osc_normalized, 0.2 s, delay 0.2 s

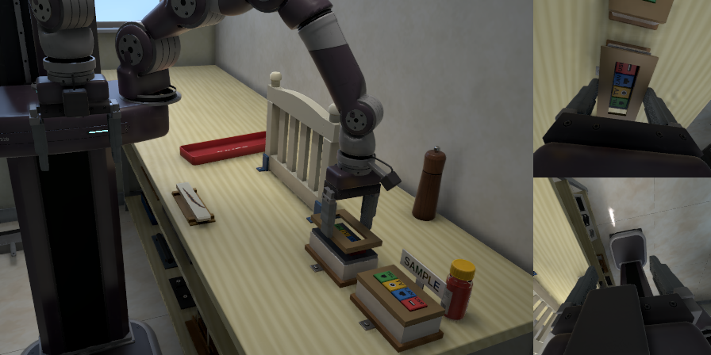R 349 23 264, 0 0 -100, 0 -100 0, 94. L 416 488 89, 0 0 -100, 0 -100 0, 79. Base. Camera 1109 -11 568, -82 38 -42, 40 91 5

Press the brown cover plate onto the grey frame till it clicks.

[0.000, 0.000, 0.000, 0.000, 0.000, 0.000, -1.00, 0.005, -0.001, -0.017, 0.000, 0.000, 0.000, -0.46, 0.000, 0.000, 0.000]
